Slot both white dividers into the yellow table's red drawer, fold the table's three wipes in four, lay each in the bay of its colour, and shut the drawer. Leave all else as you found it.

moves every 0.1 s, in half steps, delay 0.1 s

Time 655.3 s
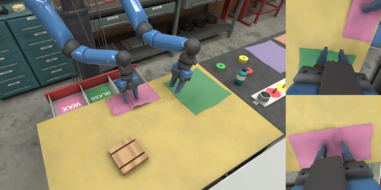C547 R486681411512597479413500450049e408635459 L541666416478597487448500585038e503623484

R500502500500500500490
R500502500500500500490
R500502500500500500490
R500502500500500500490
R500502500500500500490
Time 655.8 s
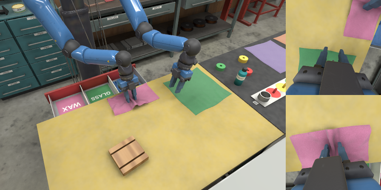C547 R486681411512597479413500450029e408635459 L541666416478597487448500585038e503623484

R500502500500500500490
R500502500500500500490
R500502500500500500490
R500502500500500500495
R498502499500500500495
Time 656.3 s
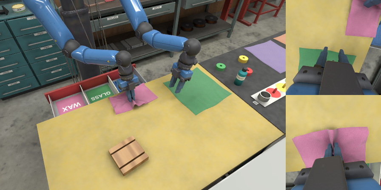C547 R487681411512597479413500450004e408635459 L541666416478597487448500585038e503623484

hold
hold
hold
R500502500500500500490
hold
hold
